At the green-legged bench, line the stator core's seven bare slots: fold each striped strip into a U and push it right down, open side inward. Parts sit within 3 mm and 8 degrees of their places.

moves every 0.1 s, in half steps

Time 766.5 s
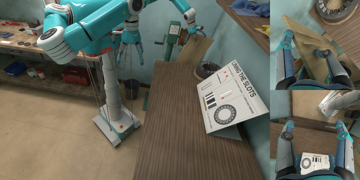C545 R498582385500600500572500569126t500427623i572500623m500572623r428500623e438555352 L634620527552585496481507402003t500505622i575500622m500488622r416500618e560544577

hold
L494492501
L490492500
L484494500499500502500
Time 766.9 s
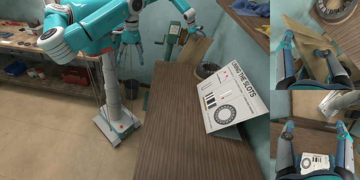C545 R498582385500600500572500569126t500427623i572500623m500572623r428500623e438555352 L634620527552585496481507402003t500505622i575500622m500488623r416500618e559545577

L482494500497500500500
L477496499
L474496500497500500500
L470498501497500500500
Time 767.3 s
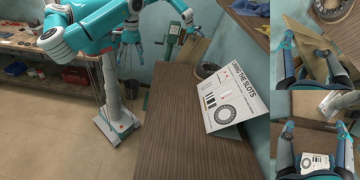C545 R498582385500600500572500569126t500427623i572500623m500572623r428500623e438555352 L630620527552585494481505402003t500505622i575500622m500488622r416500618e557549581

L466500503497500500500
L462502502496500499500
L459504505
L458508507497502500500e471532525
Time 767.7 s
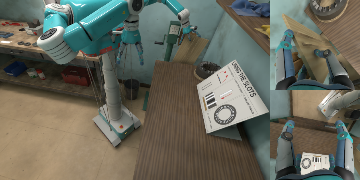C545 R498582385500600500572500569126t500427623i572500623m500572623r428500623e438555352 L622622528552585492481502402003t500505622i575500622m500488622r416500618e552554586

L458514507e468546526
L460522508498502499500e464558525
L462530508e469556518
L468532504498502499500e474544512
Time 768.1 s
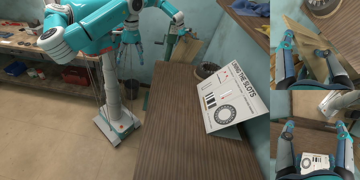C545 R498582385501600500572500569126t500427623i572500623m500572623r428500623e438555352 L614628529552585490480501402003t500505622i575500622m500488622r416500618e545565591

L471534507e478528511
L472534505497502500500
L472538508
L474536507498502499500
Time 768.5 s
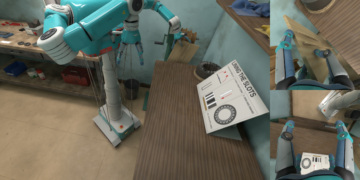C545 R498582385500600500572500569126t500427623i572500623m500572623r428500623e438555352 L609637531551585489479500402003t500505622i575500622m500488622r416500618e540571593

L474534507
L472534508500502500500
L474534510500502500500
L474536510e463548503
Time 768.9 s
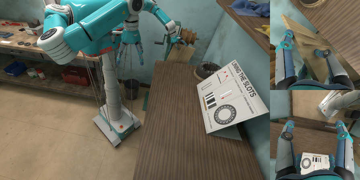C545 R498582385500600500572500569126t500427623i572500623m500572623r428500623e438555352 L604646532551585488477500403003t500505622i575500622m500488622r416500618e535577594

L474536510498502499500e462546502
L474536512e469530503
L474534515e475518502
L476534514
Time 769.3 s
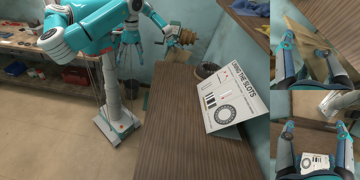C545 R497582385500600500572500569126t500427623i572500623m500572623r428500623e438555352 L599654535551585487476500403003t500505622i575500622m500488622r416500618e528585595

L476534514500502500500
L476536516
L477536518
L479536516
